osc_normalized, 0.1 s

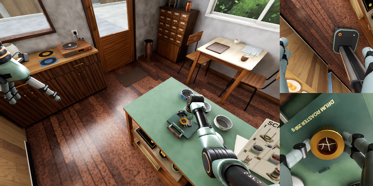R 555 -318 41, 0 0 -100, 99 14 0, 48, tips 0 -33 145, 12 32 146, -12 33 146. L 411 362 472, 0 0 -100, 0 -100 0, 126, tips 0 75 145, 12 -74 147, -12 -74 147. Base. Camera 134 0 782, 69 -1 -72, -2 -100 0

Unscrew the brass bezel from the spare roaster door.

[0.000, 0.000, 0.003, 0.000, 0.000, 0.164, 0.46, 0.000, -0.006, 0.006, 0.000, 0.000, 0.000, 0.000, 0.000, 0.000, 0.000, 0.000, 0.000, 0.000, 0.000, 0.000, -1.00, 0.000, 0.000, 0.000, 0.000, 0.000, 0.000, 0.000, 0.000, 0.000, 0.000, 0.000, 0.000]
